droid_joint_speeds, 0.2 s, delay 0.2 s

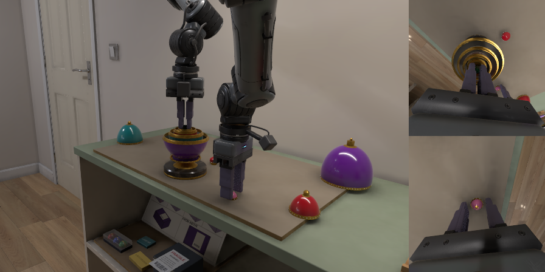R joints -14 34 -43 96 -25 -59 -36, 180 -192 31, 0 0 -100, -94 -34 0, 38. L joints 55 5 -119 102 -66 -40 57, 179 6 147, 0 0 -100, 77 -64 0, 11. Torso joints 787. Base. Camera -273 -695 335, 57 78 -26, 81 -59 2

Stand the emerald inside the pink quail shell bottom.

[0.01, -0.01, -0.01, -0.01, 0.01, 0.00, -0.01, 0.60, 0.00, 0.00, 0.00, 0.00, 0.00, 0.00, 0.00, 0.90, 0.000, 0.000, 0.000, 0.00]
